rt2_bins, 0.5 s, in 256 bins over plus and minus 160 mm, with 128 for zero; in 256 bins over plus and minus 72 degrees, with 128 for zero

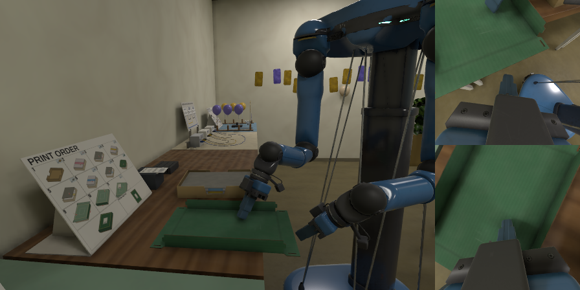R 504 -123 19, 51 -4 -86, -8 -100 0, 0. L 400 31 -12, 18 -69 -70, -97 -25 -1, 0. Base. Camera 942 464 395, -51 -84 -19, -85 52 -4

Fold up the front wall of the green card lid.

0 128 128 128 128 128 128 255 141 118 146 128 128 128 255 128 128 128
